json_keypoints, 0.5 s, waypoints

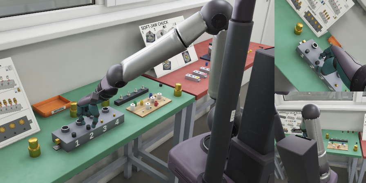R 362 370 66, 1 1 -100, 82 57 1, 15, tips 15 26 124, 15 68 125, 7 45 72, -10 40 66, -21 39 59. Base. Camera -491 683 644, 77 -47 -44, -51 -86 2
{"arm": {"points": [360.8, 369.3, 186.4, 347.6, 360.4, 66.2, 376.3, 380.4, 66.7], "thumb": [14.8, 26.3, 124.4], "index": [15.2, 67.6, 125.2], "middle": [6.7, 45.0, 71.5], "ring": [-9.6, 39.7, 65.5], "little": [-21.4, 38.8, 59.1]}, "base": [0.0, 0.0, 0.000]}

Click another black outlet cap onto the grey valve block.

{"arm": {"points": [347.6, 356.3, 191.5, 333.0, 346.5, 71.6, 361.1, 366.1, 71.5], "thumb": [14.8, 26.4, 124.4], "index": [15.0, 67.4, 125.2], "middle": [6.4, 43.9, 73.0], "ring": [-9.6, 39.7, 65.8], "little": [-21.2, 38.8, 59.4]}, "base": [0.0, 0.1, 0.000]}
